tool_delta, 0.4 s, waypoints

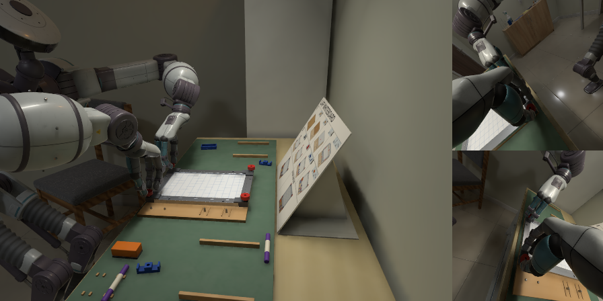R -244 394 800, 1 100 1, 36 -1 93, 25, tips 21 34 154, 34 80 155, 9 79 154. L -214 393 992, 0 100 -1, 36 1 93, 24, tips 22 -34 153, 34 -79 154, 9 -79 154. Base. Camera 1242, -1 34 94, 100 4 0

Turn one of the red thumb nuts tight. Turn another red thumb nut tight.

R519491501500500501495t501505499i500499500m500499499 L481507502501500499496t499495499i500500500m500499500 B500500500
